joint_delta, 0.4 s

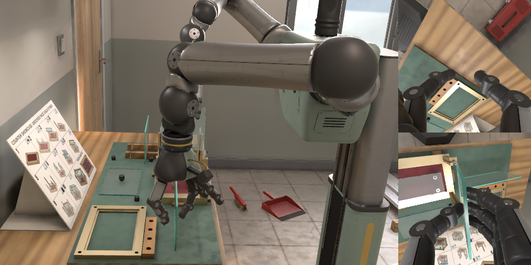R joints 134 40 -117 130 -50 27 97, 410 -70 302, 0 33 -95, 1 94 33, 0, tips 0 -9 144, 23 7 146, 0 7 146, -23 8 146. L joints 128 65 -127 114 -82 13 -11, 457 386 218, 0 -1 -100, 82 57 0, 26, tips 0 23 145, 23 -102 129, 0 -21 146, -23 -99 132. Torso joints 790. Base. Camera 476 1161 656, -7 -95 -32, -100 6 5

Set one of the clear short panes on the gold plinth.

R482507493508508474492500t500519490i500490495m500489494r500490496 Lt500500500i500500500m500499500r500496496 B500500500
